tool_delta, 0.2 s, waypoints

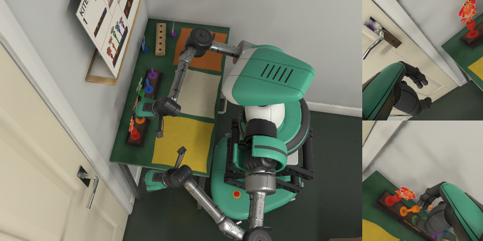R -171 1302 670, -1 97 26, -98 -6 20, 23, tips 15 28 125, 24 66 125, 6 66 125, -10 40 66, -22 39 60. L -125 1360 407, 0 100 0, 98 0 -20, 26, tips 15 -26 124, 24 -67 126, 7 -67 125, -10 -41 66, -21 -39 60. Base. Camera 2293, -2 89 45, 100 2 0

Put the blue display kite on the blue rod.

R469487505499502500491t501506499i499498499m500498499r500500499l500500499 L500500500500500500499t500500500i501500500m500500500r500500500l500500500 B500500500
